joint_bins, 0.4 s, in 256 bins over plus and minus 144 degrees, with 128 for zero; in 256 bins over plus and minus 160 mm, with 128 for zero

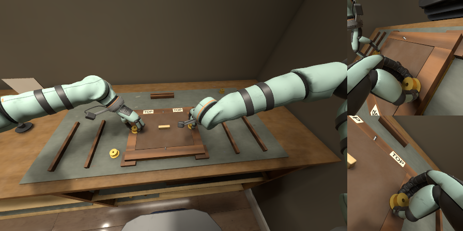R joints 111 60 -104 127 76 -81 132, 487 -127 52, -1 1 -100, 100 -9 -1, 21, tips 12 22 104, 20 56 105, 5 55 105. L joints 85 61 -74 96 143 -74 -44, 486 122 51, 0 0 -100, 30 95 0, 20, tips 15 -22 104, 20 -55 105, 5 -55 105. Torso joints 187. Base. Camera 183 -8 463, 66 -8 -75, -9 -100 2

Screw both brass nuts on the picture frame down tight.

138 115 120 119 152 118 160 19 128 128 128 128 128 128 128 128 128 131 118 127 115 142 99 111 17 127 127 128 128 128 128 128 128 128 128 128 128 128
